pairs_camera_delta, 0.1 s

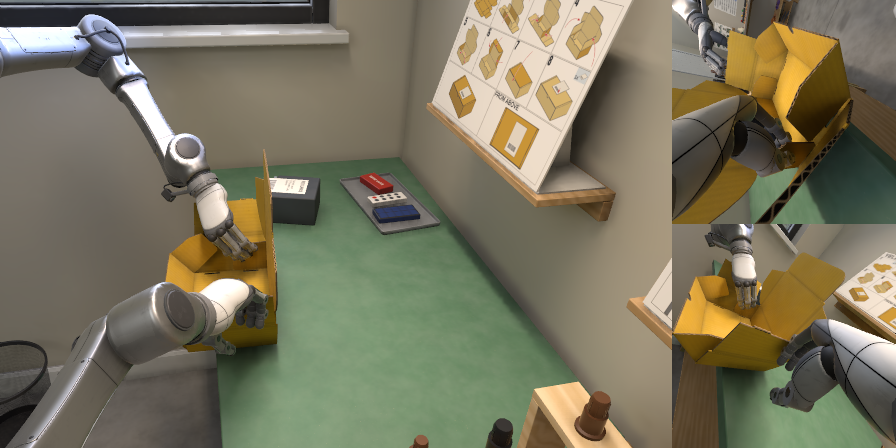R -154 169 856, 14 67 73, 37 -72 59, 35, tips 14 25 134, 24 76 135, 6 77 135, -11 77 131. L -194 60 1160, 55 66 50, -17 -50 85, 0, tips 17 -42 134, 25 -56 135, 6 -57 135, -11 -57 131. Base. Camera 1495, 3 -86 -51

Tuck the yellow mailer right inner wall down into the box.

R: position x=+0 y=-12 z=+7 rotation rx=+0.4 ry=-6.0 rz=-7.6 grip=+1 thumb thumb_x=+0 thumb_y=+0 thumb_z=+0 index index_x=+0 index_y=+0 index_z=+0 middle middle_x=+0 middle_y=+0 middle_z=+0 | L: position x=-3 y=+2 z=+1 rotation rx=+0.2 ry=+1.3 rz=-2.1 thumb thumb_x=+0 thumb_y=-12 thumb_z=-5 index index_x=-1 index_y=+6 index_z=-2 middle middle_x=+0 middle_y=+3 middle_z=-1 ring ring_x=+0 ring_y=+2 ring_z=+0 | base forward=+0 left=+0 turn_left=+0.0
